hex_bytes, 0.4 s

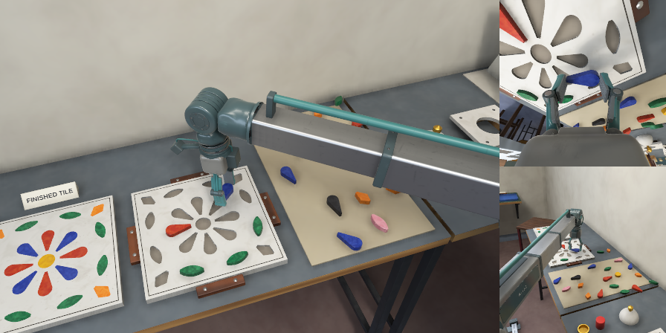R -85 720 657, 7 100 -2, 27 0 96, 56. Base. Camera 780, -3 70 71, 100 4 0

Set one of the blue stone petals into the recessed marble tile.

89576F86781F81A98A821800800800
